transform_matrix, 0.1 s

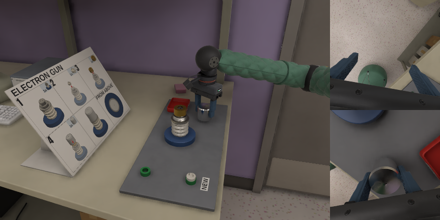R 414 -655 51, 0 0 -100, 63 -78 0, 56. L 903 -25 314, 0 0 -100, 0 -100 0, 110. Camera 647 201 557, -8 -87 -49, -99 10 -2
right matrix: 0.780 0.626 -0.003 0.414 0.626 -0.780 0.001 -0.655 -0.002 -0.003 -1.000 0.051; gripper: 0.056
left matrix: 1.000 0.001 -0.002 0.903 0.001 -1.000 0.003 -0.025 -0.002 -0.003 -1.000 0.314; gripper: 0.110

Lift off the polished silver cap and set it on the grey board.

right matrix: 0.822 0.570 -0.004 0.414 0.570 -0.822 0.002 -0.654 -0.002 -0.004 -1.000 0.043; gripper: 0.046
left matrix: 1.000 0.001 -0.001 0.903 0.001 -1.000 0.002 -0.024 -0.001 -0.002 -1.000 0.314
